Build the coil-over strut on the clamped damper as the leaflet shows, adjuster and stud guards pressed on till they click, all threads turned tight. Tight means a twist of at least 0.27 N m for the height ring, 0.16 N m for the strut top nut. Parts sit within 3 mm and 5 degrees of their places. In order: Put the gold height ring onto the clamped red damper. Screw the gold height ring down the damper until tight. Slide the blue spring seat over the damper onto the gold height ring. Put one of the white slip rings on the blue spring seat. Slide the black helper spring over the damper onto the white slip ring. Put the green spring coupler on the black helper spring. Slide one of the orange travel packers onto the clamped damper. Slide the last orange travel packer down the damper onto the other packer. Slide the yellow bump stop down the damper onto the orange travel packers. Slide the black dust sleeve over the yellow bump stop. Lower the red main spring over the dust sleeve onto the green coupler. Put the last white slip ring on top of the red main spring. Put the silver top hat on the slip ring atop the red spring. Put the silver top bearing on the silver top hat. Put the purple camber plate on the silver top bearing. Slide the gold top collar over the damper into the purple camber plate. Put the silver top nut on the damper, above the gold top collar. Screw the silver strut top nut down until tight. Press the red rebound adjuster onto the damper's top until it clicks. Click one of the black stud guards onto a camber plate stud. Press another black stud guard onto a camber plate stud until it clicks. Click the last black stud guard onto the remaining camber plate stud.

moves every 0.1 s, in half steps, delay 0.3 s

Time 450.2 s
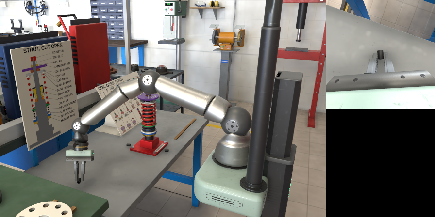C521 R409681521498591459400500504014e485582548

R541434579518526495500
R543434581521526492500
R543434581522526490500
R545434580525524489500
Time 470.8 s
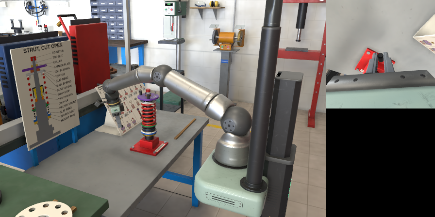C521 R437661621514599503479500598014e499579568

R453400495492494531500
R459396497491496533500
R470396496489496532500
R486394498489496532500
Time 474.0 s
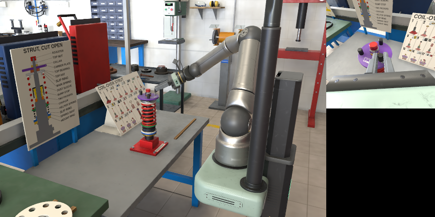C521 R488611623409541496495499600014e592540568

R498474499
R499474497
hold
hold
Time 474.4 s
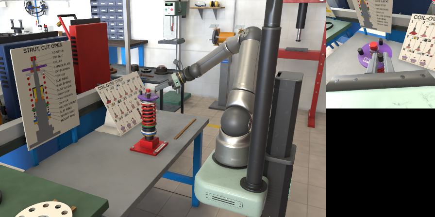C521 R488610623409542496495500600014e591538566

hold
R499504504
R496512507
R496516505
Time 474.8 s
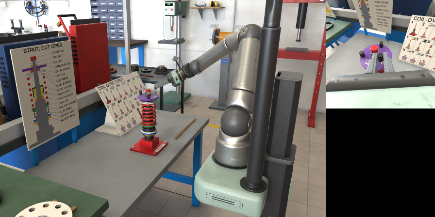C521 R488608623410542495495500600014e591537565

R499518502
R502518501
R500516500
R500510500
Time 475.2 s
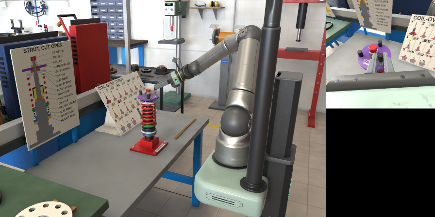C521 R487610624409542495495500600014e591540568

hold
hold
R502504501
R502508501
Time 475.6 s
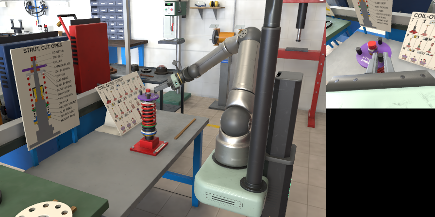C521 R487613624409542495495500600014e591541569

R500508500
R500508500
R500510500
R498512499
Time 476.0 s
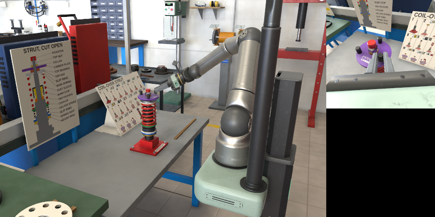C521 R487614624409542495495500600014e592541570

R498512499
R496514499
R496516501
hold
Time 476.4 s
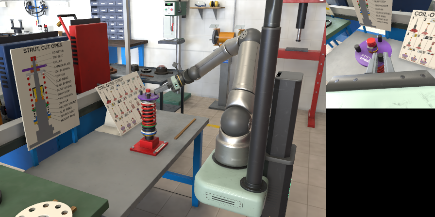C521 R487615624409542495495499600014e592542571

R496514501499500496500
hold
R496510499
R498504499
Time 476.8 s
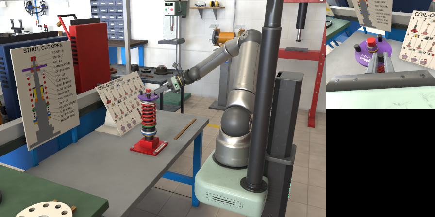C521 R487616624409541495495500600014e593543572

R500498500
R502494501
R504492501
R504492501
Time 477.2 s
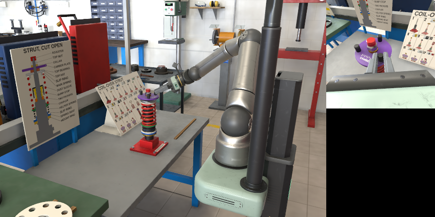C521 R487616624409542495495500600014e592542571

hold
hold
R504494501499500502513
hold
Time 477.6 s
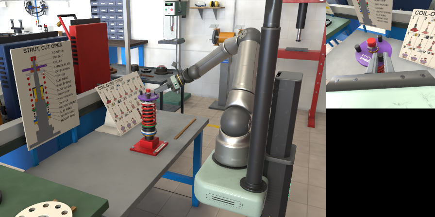C521 R487615624410544495494500600014e591541570

hold
R500498500
R508488501
R525466500
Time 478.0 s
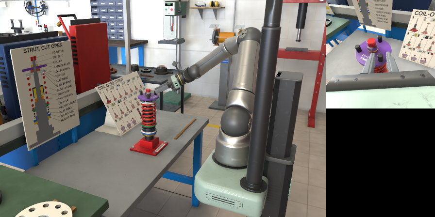C521 R488614624410543495495500600027e591541570

R534442500
R529420501
R518410502500500500540
R509410499500500500540
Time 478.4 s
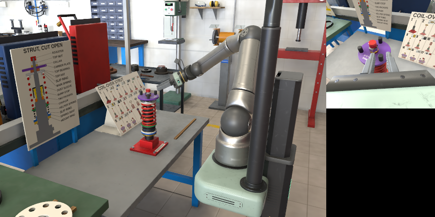C521 R492607624410543495495500600027e592537564

R504422499500498500540
R502438501499498502540
R499460502499500502535
hold
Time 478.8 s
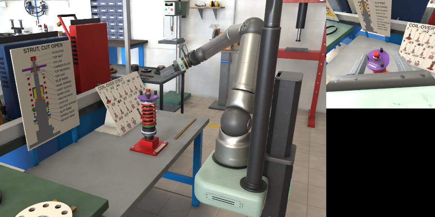C521 R495590624410543495495500600075e589530555

R500498500
hold
R500500500
hold
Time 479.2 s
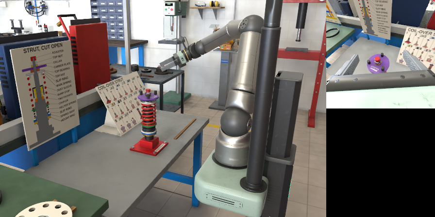C521 R495583624410543495494500600110e587528551

hold
hold
hold
hold
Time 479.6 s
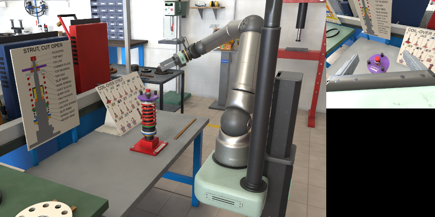C521 R495583624410543495494500600110e587528552

hold
hold
hold
hold
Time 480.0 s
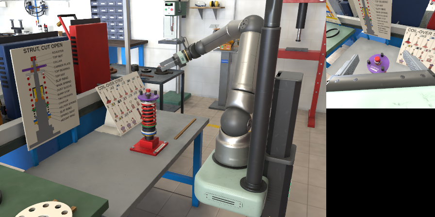C521 R495583624410543495494500600110e587528552

done
